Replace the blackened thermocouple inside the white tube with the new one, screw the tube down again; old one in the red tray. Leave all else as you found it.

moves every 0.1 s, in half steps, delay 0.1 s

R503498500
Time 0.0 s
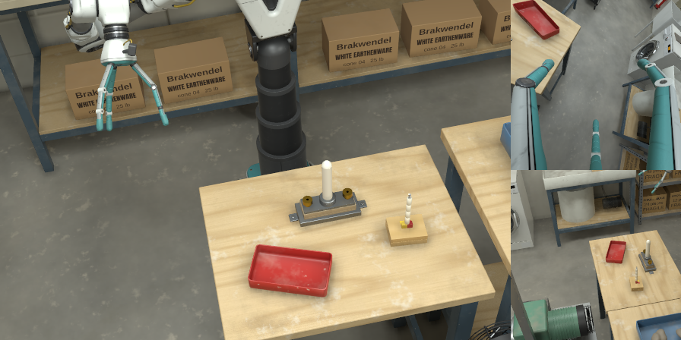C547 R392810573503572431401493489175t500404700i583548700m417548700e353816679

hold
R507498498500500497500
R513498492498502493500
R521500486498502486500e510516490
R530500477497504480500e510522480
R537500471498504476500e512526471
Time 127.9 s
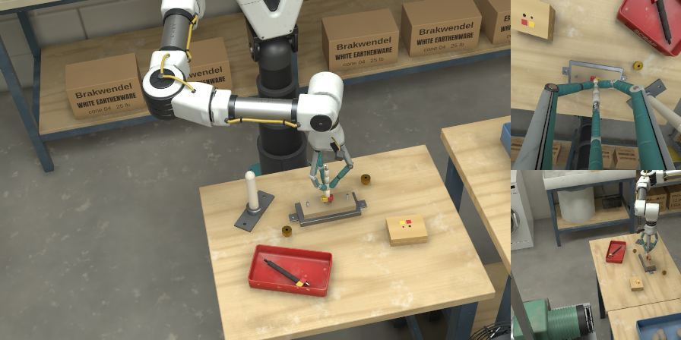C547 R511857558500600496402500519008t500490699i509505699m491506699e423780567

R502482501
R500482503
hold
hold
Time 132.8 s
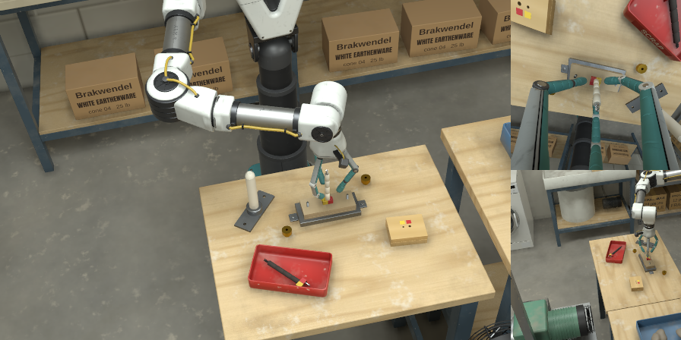C547 R512860558498600501401498513044t500471699i525514699m476514699e425782568

R502494501
R500472503m499500500
R500444503
R500412503
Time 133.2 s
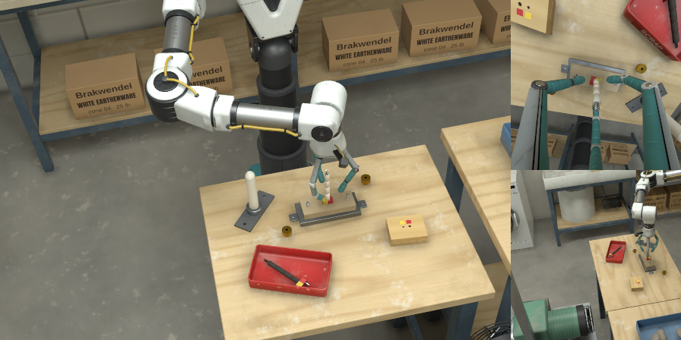C547 R512859558498600501401498513050t500469700i527516699m473516699e425782568

R498392503
R488386503500496500500
R471396505500488500500
R437430510500476500500
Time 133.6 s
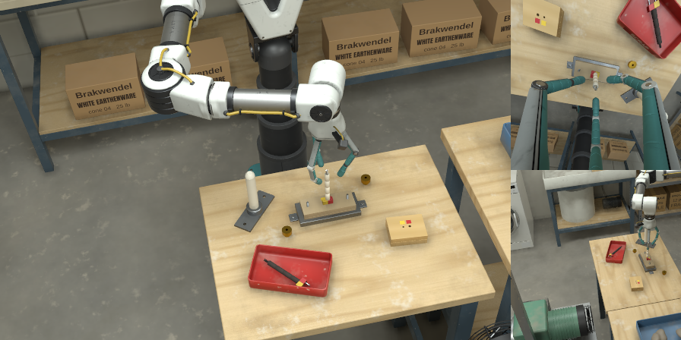C547 R511843558499600500401499512050t500469700i527516699m473516699e424774567

R406464512500466500500
R383490512500458500500
R376496511500454500500
R375498513500454500500
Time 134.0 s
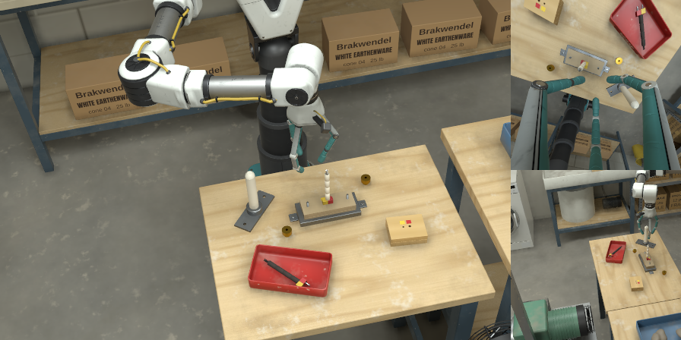C547 R497834559499600500400499495050t500469700i527516699m473516699e410770569

R379498514500454500500
R384498515500456500500
R393500512500460500500
R420512510502470501500
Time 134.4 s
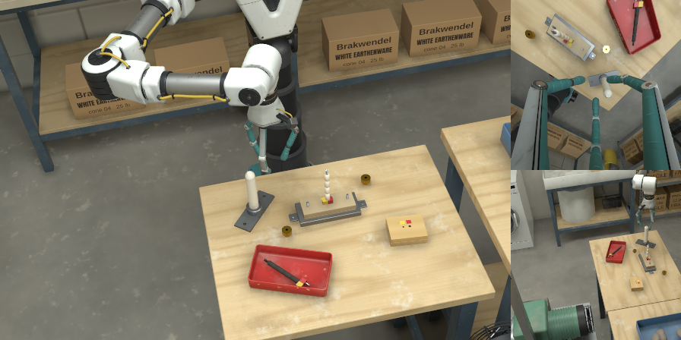C547 R475834560500600499405500467050t500469700i527516699m473516699e389770577

R448522509502480501500
R476522505
hold
R499502502500498500500
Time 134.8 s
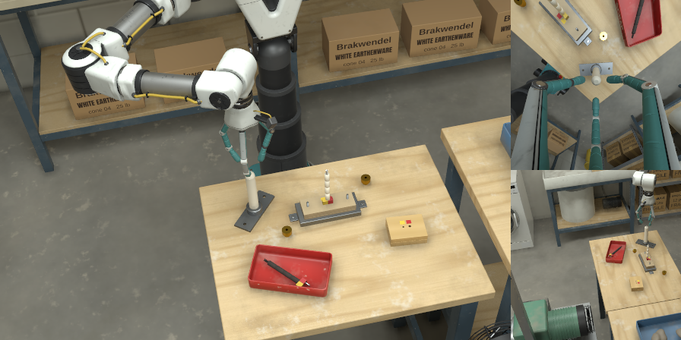C547 R464838562500600500411500454050t500469700i527516699m473516699e378771584

hold
hold
hold
hold
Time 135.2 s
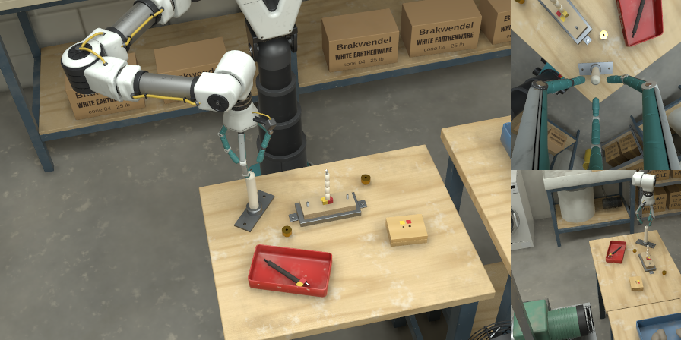C547 R463838561500600500412500453050t500469700i527516699m473516699e378771584

R503524502500496500500
R505552504500492500500e496518505
R503578502500492500500e499524504
R503586502
R500586503
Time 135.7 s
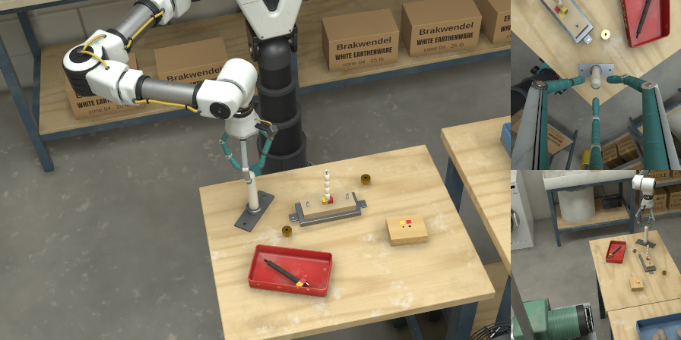C547 R464845561500600500413500450050t500469700i527516699m473516699e378774584

R502580504
R502566504
R503552502
R500530503
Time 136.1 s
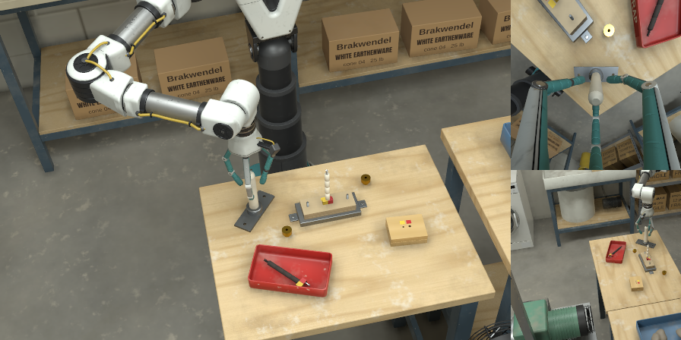C547 R464860561500600500414500450050t500469700i527516699m473516699e379779585

hold
hold
hold
Rt500503500i498499500m502499500
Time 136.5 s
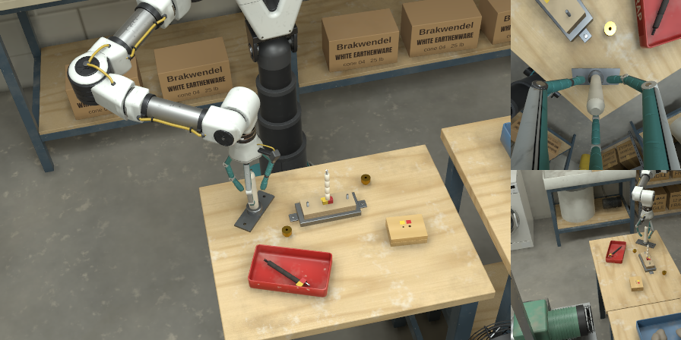C547 R464864561501600500414501450050t500469700i527516699m473516699e379781585

Rt500509500i493496500m507496500
Rt500513500i490494500m510494500
Rt500513500i490494500m510494500
Rt500511500i490494500m510494500
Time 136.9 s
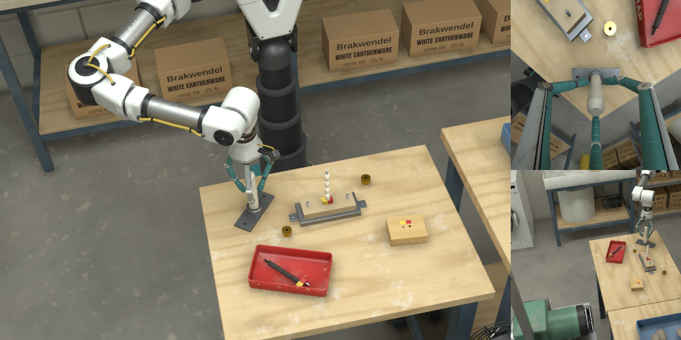C547 R464864561501600500414501450030t500480700i519511699m481511699e379781585

Rt500502499i499500500m501500500
R502498501t500504498i496498498m504498498
Rt500508496i491494496m508495496
Rt500508497
Rt500507498i492495497
R502492504t500505499i494496498m506497498
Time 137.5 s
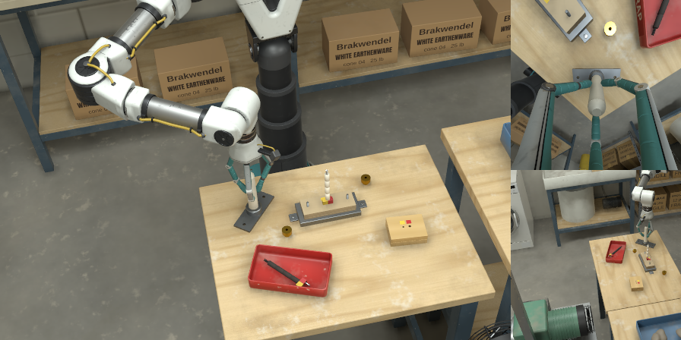C547 R464864561501600500414500450021t500485699i515509699m485508699e379781585

R502472504
R502444504
R502410501t500506498i492495497m507496498
R502382501t500507498i491494497m508496498
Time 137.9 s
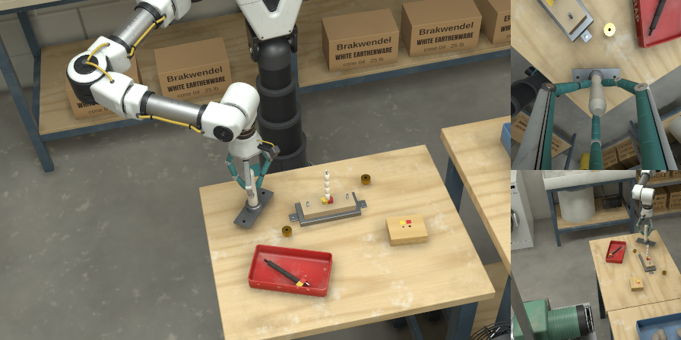C547 R464859562501600500414501450021t500484699i516509699m485509699e378780585

R503370502t500508498i490493497m509495497
R505366504e498446496
R515368504t500507498
R529372502499502502500i490494496
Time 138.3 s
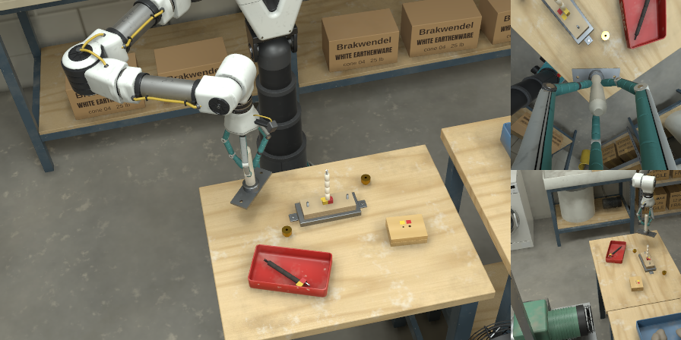C547 R464838561501600500414501450020t500485699i516509699m485509699e378772584

R548388499499514502500
R567408498502528501500
R581432499502544501500
R592452497500556500500
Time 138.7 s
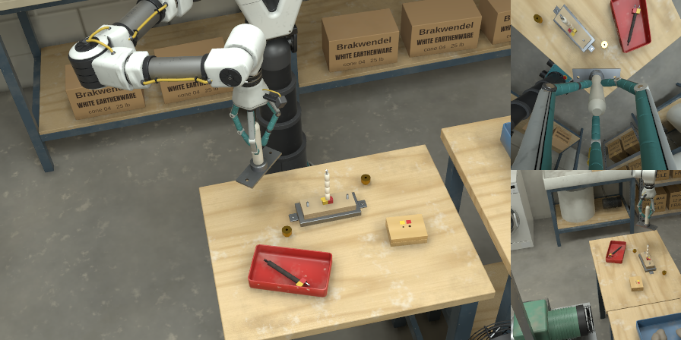C547 R472819561500600500409500459020t500485699i515509699m485509699e385764579

R604470496500564500500
R612482495500566500500
R620490493500566500500
R622496495498566499500e605484471
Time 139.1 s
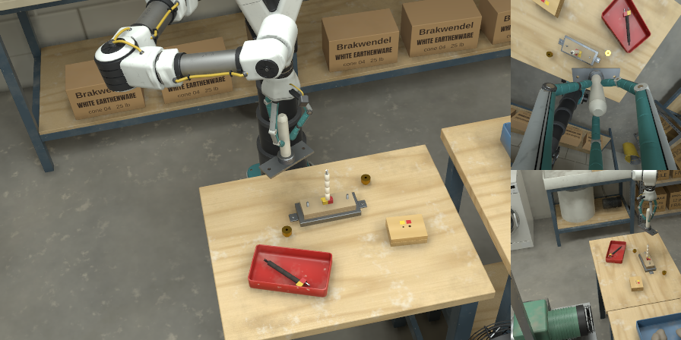C547 R490815560500600501400500495020t500485699i515509699m485508699e402761571

R611504496498562499500
R595512497498554499500
R564532498498536499500i490494496m510496497
R536550499
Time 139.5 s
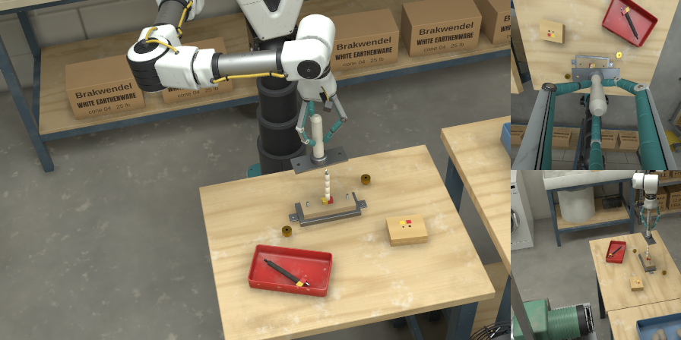C547 R509817559500600500405500530020t500485699i515509699m485508699e420759567

R513566502
R503572502
R500576503
R500576503
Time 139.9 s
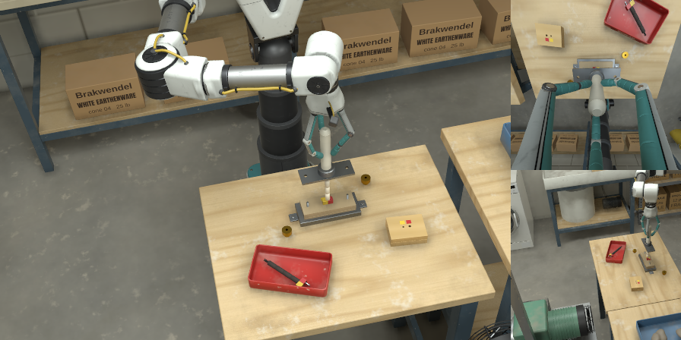C547 R511828558500600500406500534021t500485699i515509699m486509699e423764566

R502576504
R502576504
R502568504
R503556502
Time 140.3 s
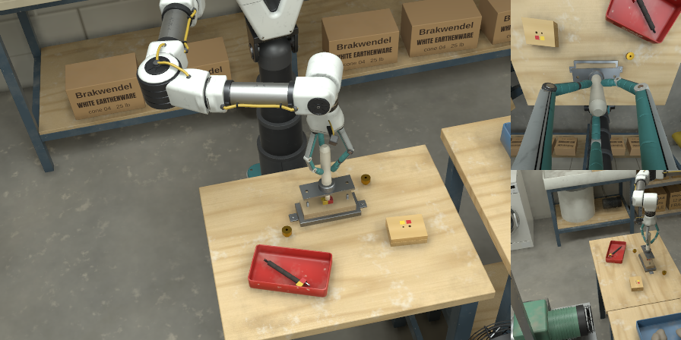C547 R511842558500600500406500534021t500485699i515509699m486509699e423771567

R502534504
hold
hold
R500496503
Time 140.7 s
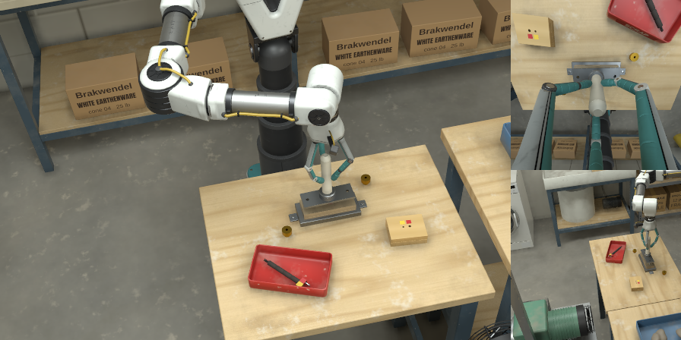C547 R511849558501600500406501534021t500485699i515509699m486509699e423775567

hold
Rt500506498i489495496m510495496
hold
hold
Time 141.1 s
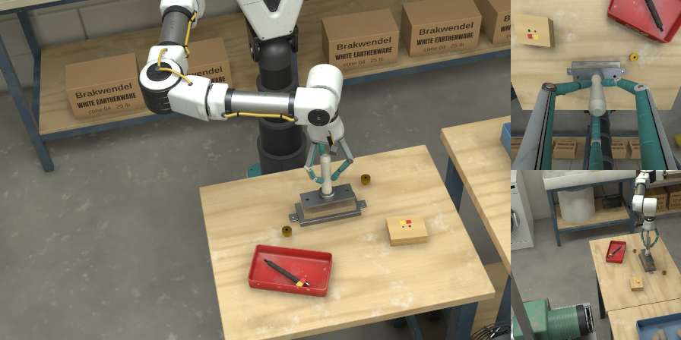C547 R511849558501600500406501534021t500485699i515509699m486509699e423775567

hold
R502496504499502502500
hold
R503498502500502500500
R503500502500502500500
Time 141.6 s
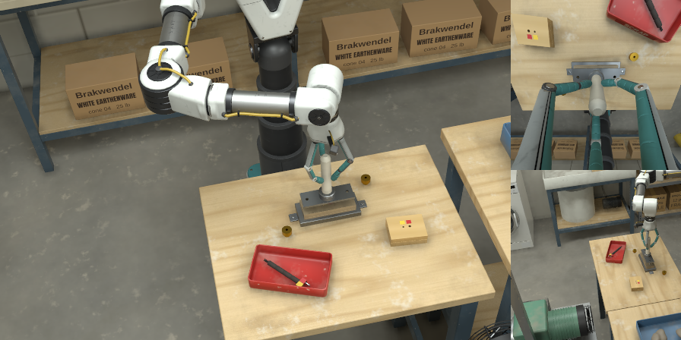C547 R511849558500600500406500535020t500485699i515510699m486509699e423775567

R500504503
R500508503
R500510503
R502510501
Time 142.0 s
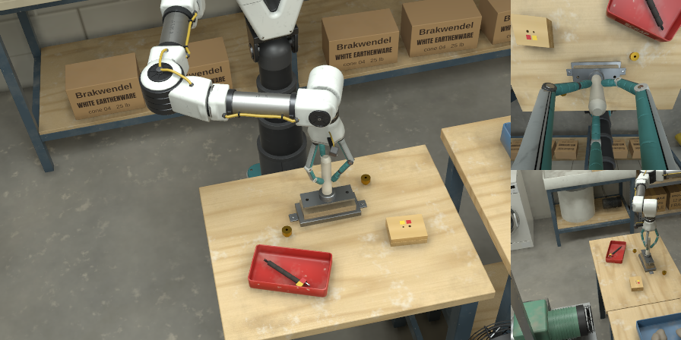C547 R511850558500600500407500536020t500485699i515510699m486509699e423775567

R503508502i489493496m510496497
R503508502
R502508504
R500510503
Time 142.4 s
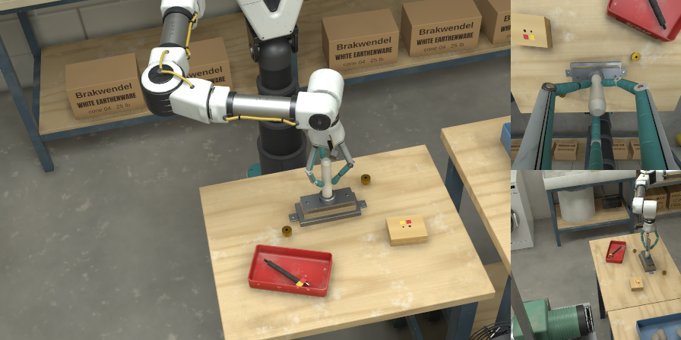C547 R512852558500600500407500536021t500485699i515509699m486509699e423777567

R500510503
R500508503
hold
hold
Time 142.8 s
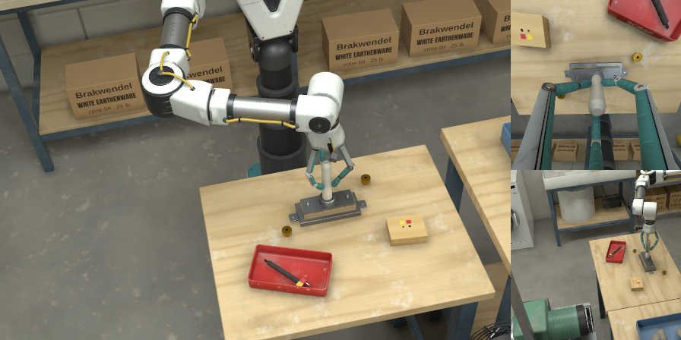C547 R512855558500600500407500536020t500485699i516509699m486509699e423778567

R502500504t500505499i491496497m507496498
Rt500502500i497499499m502499499
Rt500499500i501500500m499500500
R500498503t500499500i501500500m499501500
Rt500498500i501501500m498501500
Rt500498500i502501500m498501500
Rt500493500i505503500m495503500
Rt500488500i509505500m491505500
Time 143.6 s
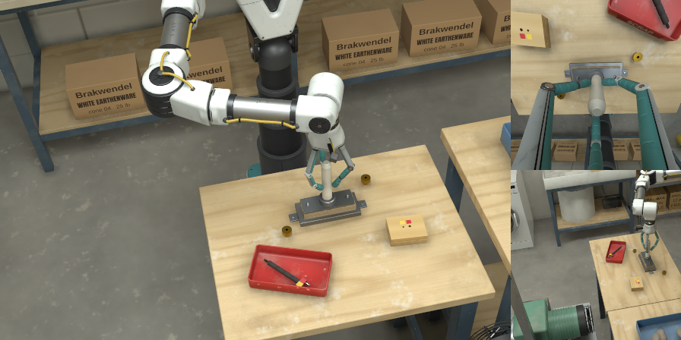C547 R511855558500600500407500536026t500482700i518510699m483510699e423778567

Rt500489500i508505500m491505500
Rt500493500i505503500
hold
hold
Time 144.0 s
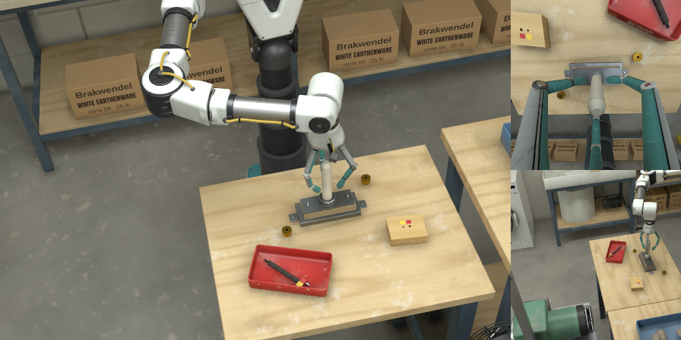C547 R511855558500600500407500536049t500469700i527515699m474516699e423778567

R502492501
R502464501
R502430504
R502398504
R499384502
